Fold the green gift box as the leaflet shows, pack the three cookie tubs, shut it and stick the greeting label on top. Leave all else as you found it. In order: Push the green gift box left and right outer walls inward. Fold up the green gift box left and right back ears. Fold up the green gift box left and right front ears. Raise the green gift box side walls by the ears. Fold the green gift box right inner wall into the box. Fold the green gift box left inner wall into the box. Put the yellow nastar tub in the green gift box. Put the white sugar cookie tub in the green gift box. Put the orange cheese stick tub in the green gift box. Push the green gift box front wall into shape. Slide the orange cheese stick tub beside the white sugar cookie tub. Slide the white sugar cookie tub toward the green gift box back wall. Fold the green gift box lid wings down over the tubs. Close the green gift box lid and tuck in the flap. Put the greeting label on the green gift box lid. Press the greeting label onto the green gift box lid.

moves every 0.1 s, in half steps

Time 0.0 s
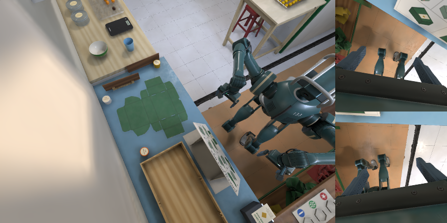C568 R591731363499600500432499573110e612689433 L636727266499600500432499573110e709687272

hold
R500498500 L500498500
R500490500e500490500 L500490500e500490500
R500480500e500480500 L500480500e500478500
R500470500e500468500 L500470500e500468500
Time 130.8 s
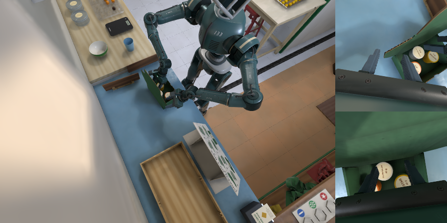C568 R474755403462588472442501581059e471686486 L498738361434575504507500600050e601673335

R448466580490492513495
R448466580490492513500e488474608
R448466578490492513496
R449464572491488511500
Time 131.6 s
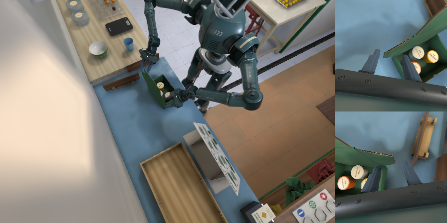C568 R456741426463577447419501558050e471678527 L498738361434575504507500600050e601673335

R486480472495434502500e504460506
R490486483497458503500e502472501
R494492493e501488498 L500502500
R501498498e500498500
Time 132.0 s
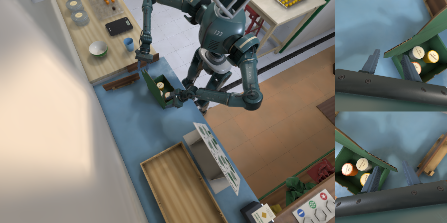C568 R454738423480575437405500531050e472673528 L498739361434575504507500600050e601673335

Re500498500
R502502501500500500500
R500500500
hold
hold
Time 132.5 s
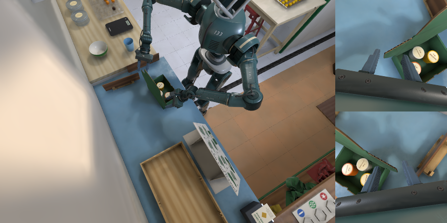C568 R454738422480575437405500531050e472672528 L498738361434575504507500600050e601673335

hold
L501500503
hold
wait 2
R497522481497500501500 L482522501
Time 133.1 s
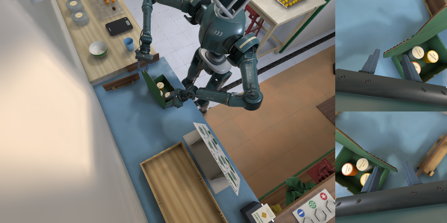C568 R454738422480575437405500531050e472672528 L498738361434575504507500600050e601673335

R496540465497502501500 L467542505499498502500
R498534469500516500500 L470536509501486503500
R504512482500530500500 L485512509502472501500e472522505
R511498496499538502500 L500498511500462500500e477518503
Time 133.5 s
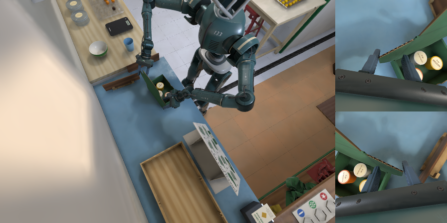C568 R453744417473574439409500540050e470677521 L493744362433574498497500600051e595678336

R510496502499540502500 L506498511499460502500e477516503
R511498500499538502500 L506498511499462502500
R513498499499536502500 L507500514500464500500
R523496502499532502500 L510496522502468501500
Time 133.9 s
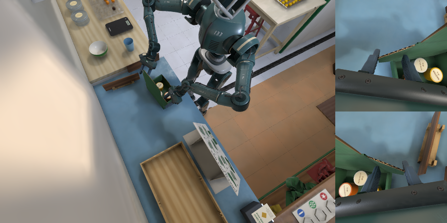C568 R455744418456574449424500564051e469681517 L495744364436574479469500595051e590681337

R534498502498526499500 L514498532502476501500
R545498496498516499500 L511498544500486500500
R551498489e498498464 L508500552500492500500
R548500484502502501500e498500464 L503500552
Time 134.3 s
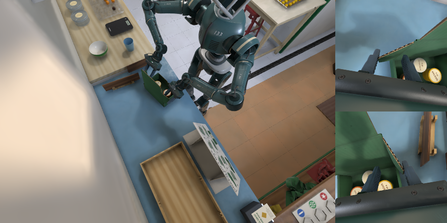C568 R463744418450574454433501574050e469683512 L497744371440574470456500590051e584683339

R542500479e499504462 L497500547
R535500476500502500500e501504459 L489498539500498500500
R526500476500506500484 L488502532500494500484
R510498487500512500500 L491500516500488500500
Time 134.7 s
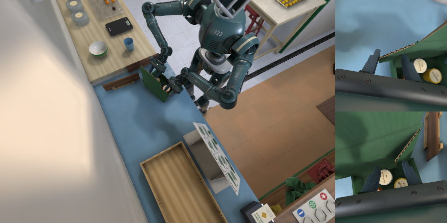C568 R470743413448574456435500576046e469684503 L496744379440574469453500588045e577684342

R498500499500516500474 L499502502500484500475
R492500509500514500500 L505500489500484500500
R490500513500510500481 L506500485500488500490
R490502513 L508500482498494499490
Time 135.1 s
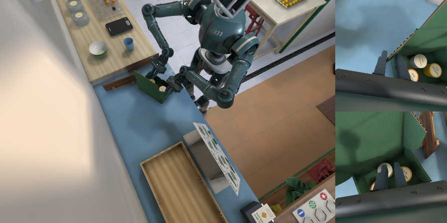C568 R469743414444574461443500582011e469685501 L496744378443574463445499584019e575686343

R490502513500502500489 L509500484498496499490
R491500511 L507502488500498500493
R497500507499500502500 L508504492499500502495
R509508510492500514500 L514510502490500513500
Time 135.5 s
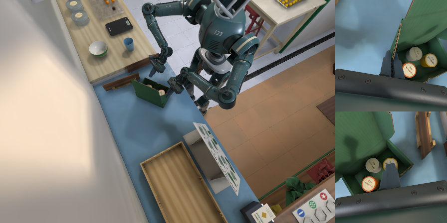C568 R467743417444573462444500583000e469685504 L498744376443573463444499583003e577686341

R520516515482500527500 L521518511481498524500e496530505
R525522518476500535500 L525524518477498533500e491546511
R524522515475500537500 L524528519478500536500e489552515
R523526512476500535500 L523534517478500534500e487558520
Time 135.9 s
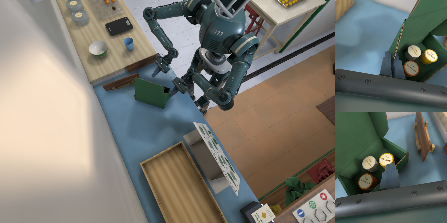C568 R472748420430553453444500583000e470694504 L503747378429552452444501583004e576694343

R521526511476500535500 L520538515478500534500e488562523
R517530512476500535500 L516542514481500533500e493568525
R516532509475500537500e523570486 L514542513481502533500e509582528
R512532507475500537500e533582499 L514542513478502534500e524592530
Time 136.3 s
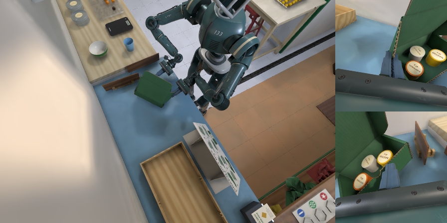C568 R475754422419525446444500583000e474707500 L506753381420523445444500583003e575708348

R513532506477500533516e537584510 L513542510479500532495e528588532
R511520505484498521500e528558515 L509532508487500519500e518554523
R512508507e516532518 Le509522508
R530498522e518532534
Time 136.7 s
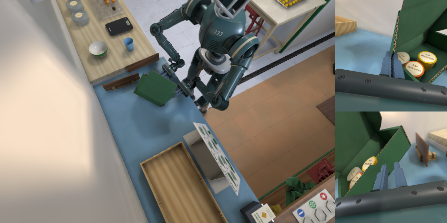C568 R478758424417505444444500583016e479719503 L508757382417504444444497583002e579719353

R555498539e532550551
R562494547e538552558 L498510499498500495500
R546494549e533536560
R499490556504496500500
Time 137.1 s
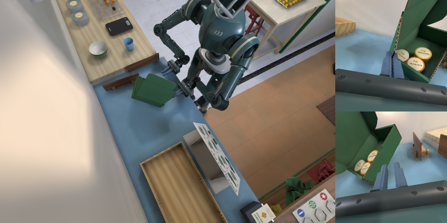C568 R489757433417506444444500583016e486728514 L508758382417503444444499583002e579720353

R450486559512490497507
R416480531532476492500
R409478497551460489510
R410476480560454487500e465352574
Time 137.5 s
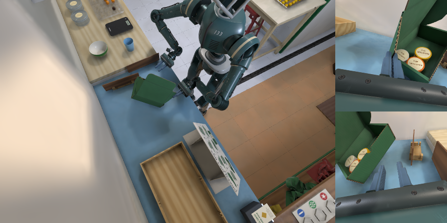C568 R475753440428522434431486571027e479709533 L508758382417503444444499583002e579720353

R415476480559454484513e481364553
R430472480548462486500e488388527
R447472481537470490520
R465474485527478492500
